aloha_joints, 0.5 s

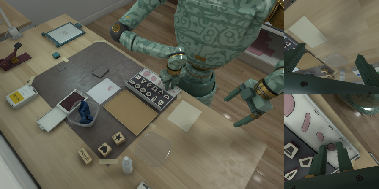R joints 68 30 -90 122 93 -111 81, 343 -81 17, 0 0 -100, -73 69 0, 21. L joints 81 61 -71 122 108 -85 24, 467 196 177, 21 -36 -91, 86 50 0, 100. Torso joints 271. Base. Camera 951 60 753, -54 -26 -80, -46 89 2
[1.411, 1.070, -1.246, 2.138, 1.880, -1.485, 0.420, 0.91, 1.181, 0.517, -1.567, 2.124, 1.628, -1.940, 1.415, 0.19, 0.271, 0.000, 0.000, 0.000]

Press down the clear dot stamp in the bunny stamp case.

[1.412, 1.069, -1.247, 2.139, 1.879, -1.485, 0.422, 0.91, 1.216, 0.431, -1.565, 2.072, 1.670, -1.962, 1.307, 0.19, 0.271, 0.000, 0.000, 0.000]
